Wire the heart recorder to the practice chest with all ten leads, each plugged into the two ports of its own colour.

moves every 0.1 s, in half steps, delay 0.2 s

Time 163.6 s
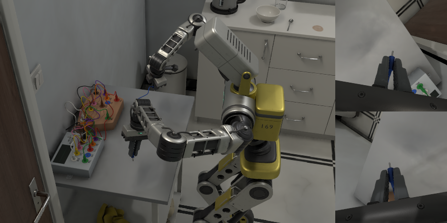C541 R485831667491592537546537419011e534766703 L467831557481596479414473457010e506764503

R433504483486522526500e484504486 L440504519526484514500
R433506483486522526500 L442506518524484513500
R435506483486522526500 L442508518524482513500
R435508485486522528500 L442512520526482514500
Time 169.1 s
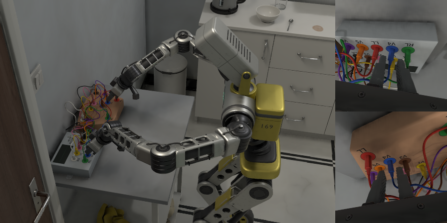C541 R434839659446582521464500407021e519780691 L422839572448582525456500410020e500782507

R550420481490500475500 L547418477488500473500
R553428478492500475500 L551428475488500475500
R544450484493500481500e505470495 L541448478492500483500
R529472488496500488500 L528472486494500489500
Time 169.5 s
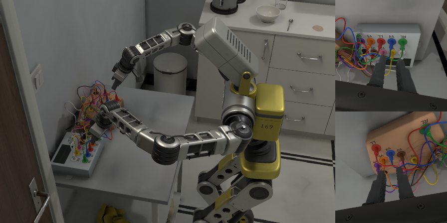C541 R443820656462591514465500406021e521771691 L431820568464592518456501410020e502771507

R514490496499500494500 L513490492
R504498497 L504498497498500498500
hold
hold
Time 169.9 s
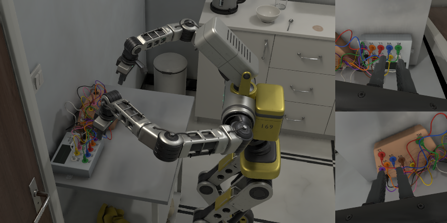C541 R450813653471595511465500406021e523767690 L437813564473595514456501410020e503767506

hold
hold
hold
hold
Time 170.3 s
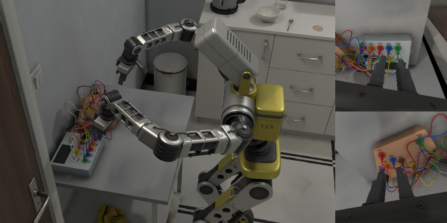C541 R450813653472595511465501406021e522767690 L437813564473595513456500410020e503767506

hold
hold
hold
hold
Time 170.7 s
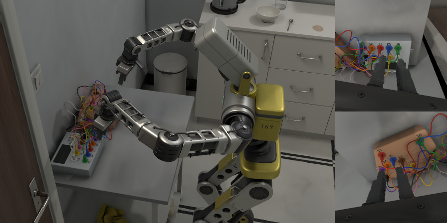C541 R450813653472595511465501406021e522767690 L437813564473595513456500410020e503767506

hold
hold
hold
hold
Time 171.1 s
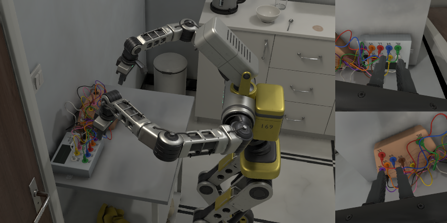C541 R450813653472595511465501406021e522767690 L437813564473595513456500410020e503767506

done
